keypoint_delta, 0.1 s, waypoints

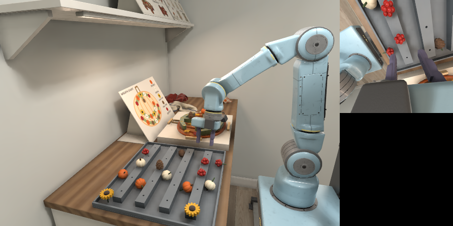R 140 385 729, -11 98 -18, -88 -1 48, 43. Base. Camera 1363, -1 34 94, 100 4 0

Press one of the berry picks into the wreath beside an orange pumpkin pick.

R495528480505499502501499495 B500499500
